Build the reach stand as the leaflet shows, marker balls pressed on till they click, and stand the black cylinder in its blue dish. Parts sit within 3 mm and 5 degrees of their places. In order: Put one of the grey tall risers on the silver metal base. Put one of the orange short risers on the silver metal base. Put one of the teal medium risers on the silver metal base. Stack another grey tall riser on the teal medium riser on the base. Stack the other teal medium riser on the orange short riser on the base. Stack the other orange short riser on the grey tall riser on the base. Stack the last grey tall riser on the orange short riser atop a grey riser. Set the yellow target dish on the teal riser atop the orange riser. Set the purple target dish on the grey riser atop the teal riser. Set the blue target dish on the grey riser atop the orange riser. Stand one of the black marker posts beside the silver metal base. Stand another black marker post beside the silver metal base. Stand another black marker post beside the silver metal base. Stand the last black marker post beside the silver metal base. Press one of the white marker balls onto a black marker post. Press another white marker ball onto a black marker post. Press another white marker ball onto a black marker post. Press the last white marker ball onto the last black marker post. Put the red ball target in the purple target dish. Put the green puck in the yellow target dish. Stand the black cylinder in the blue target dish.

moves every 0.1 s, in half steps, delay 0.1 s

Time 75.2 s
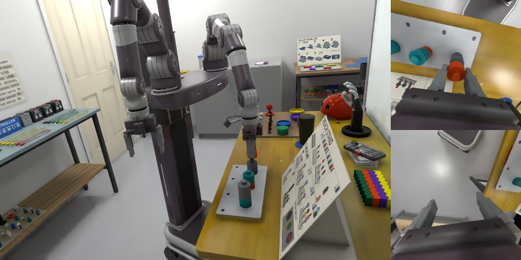C522 R445599457500600500600500500094e449474475 L540631490500600500532500595041e532518531

hold
hold
hold
L501498504
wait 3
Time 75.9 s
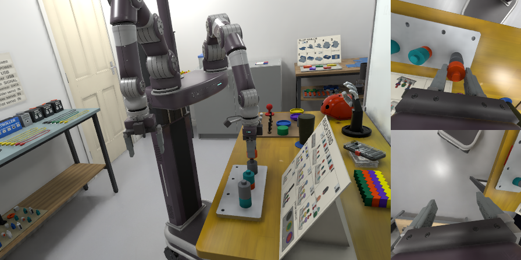C522 R445600457500600500600500500094e449474475 L540631490500600500532500595041e533518531

L499510504
L498522508
L498522506
L499518502
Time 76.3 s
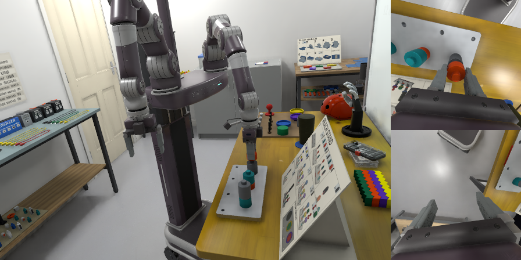C522 R445600457500600500600500500094e449474475 L540635491500600501532499595041e533520531

L499516502
L499514504
L499508504
hold
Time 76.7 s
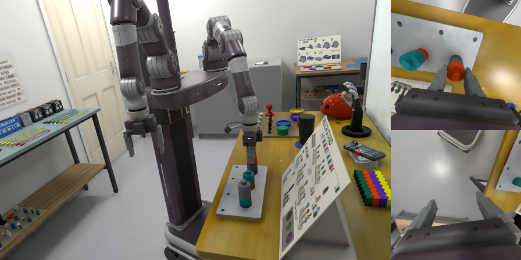C522 R445600457500600500600500500094e449474475 L540638491500600500532500595041e533523530

hold
L501502502500500500518
hold
hold
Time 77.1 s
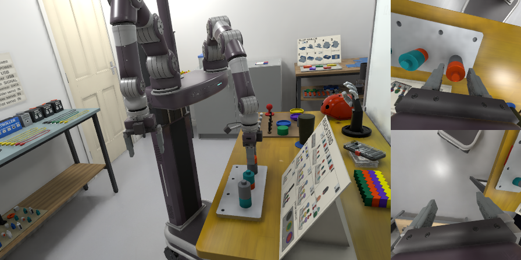C522 R445600457500600500600500500094e449474475 L540638491501600501532499595059e533523530

hold
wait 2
L499476504
L502452507
L512430518
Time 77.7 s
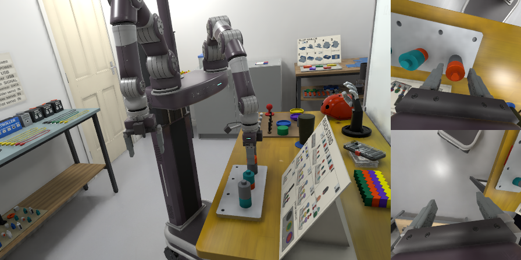C522 R445600457500600500600500500094e449474475 L540636491501600500532500595059e533522530

L523418531
L541434553
L558460570
L566484578
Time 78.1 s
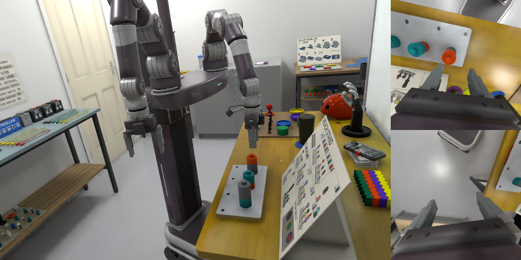C522 R445600457500600500600500500094e449474475 L545621497501600499532500595059e535507537

L568502583
L568510583
L568510583
L568510585
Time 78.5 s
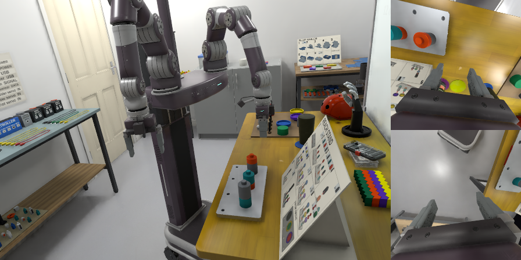C522 R445600457500600500600500500094e449474475 L560621514500600499532501595059e545502546

L568510585
L570510586
L570510584
L568510583
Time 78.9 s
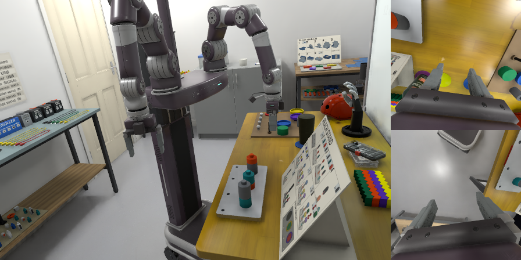C522 R445600457500600500600500500094e449474475 L575623532500600499532501595059e557501555

L568510585
L567510587
L568510585
L568510585
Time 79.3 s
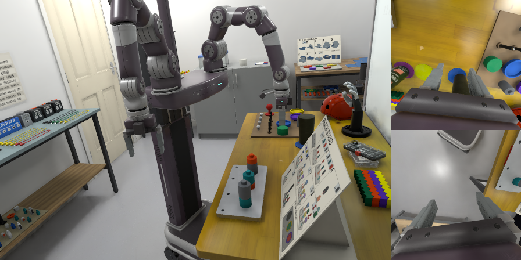C522 R445600457500600500600500500094e449474475 L590625550499600499532501595059e568503566

L568510585
L568510585
L568510583
L568508583
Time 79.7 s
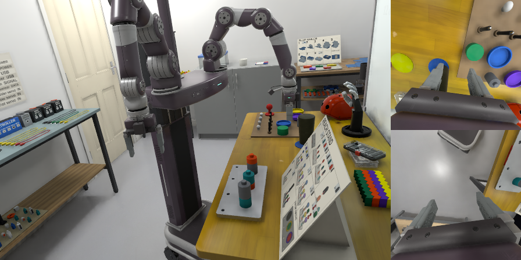C522 R445599457500600500600500500094e449474475 L604628568499600499532501595059e577507578

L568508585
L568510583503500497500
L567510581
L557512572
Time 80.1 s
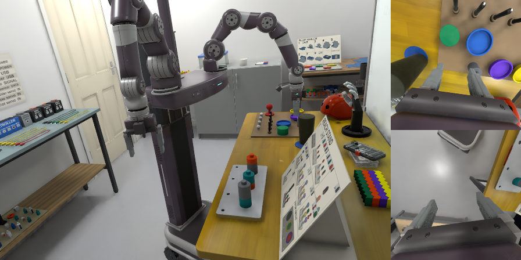C522 R445599457500600500600500500094e449474475 L620630586500600499532501595059e585512590

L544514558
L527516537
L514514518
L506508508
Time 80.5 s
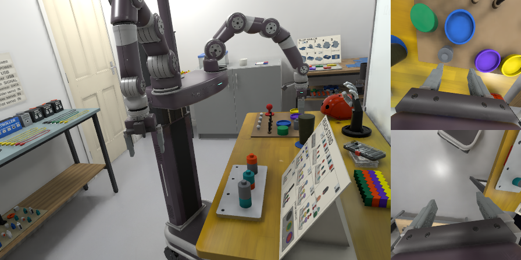C522 R445599457500600500600500500094e449474475 L630633598500600500532501595059e589519598

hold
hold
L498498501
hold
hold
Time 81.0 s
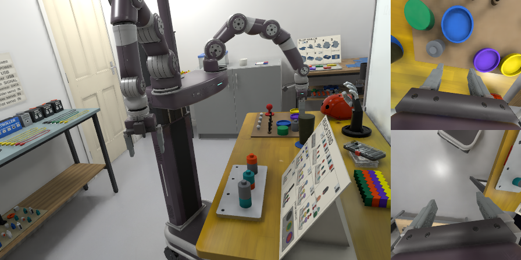C522 R445599457500600500600500500094e449474475 L630634598500600500532500595059e590520598

hold
hold
hold
L498498499
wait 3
L481498485500508500500
L463500467500516500500
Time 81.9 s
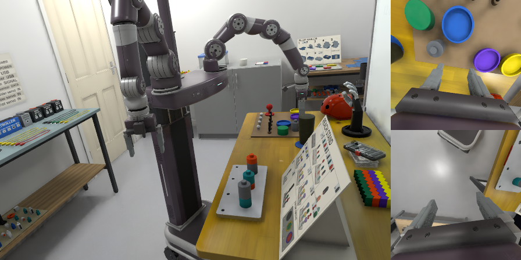C522 R445599457500600500600500500094e449474475 L630634598500600500533500595059e590520598

L452500456500520500500
L449498453500522500500
L462498465500518500500
L476500481500512500500
